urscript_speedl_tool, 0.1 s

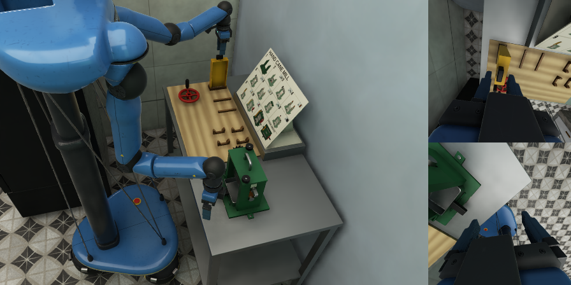R 53 1110 705, 0 100 0, -29 0 -96, 94. L 95 1000 1581, 0 100 0, 26 0 -96, 36. Base. Camera 1253, 4 73 68, 100 -6 0

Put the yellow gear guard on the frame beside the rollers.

speedl(in_tool([0.000, 0.000, 0.000, 0.00, 0.00, 0.00]), a=5) # right
rq_move(0) # right
speedl(in_tool([-0.010, 0.003, 0.046, 0.00, 0.00, 0.00]), a=5) # left
rq_move(158) # left
set_base([0.000, 0.000, 0.00])
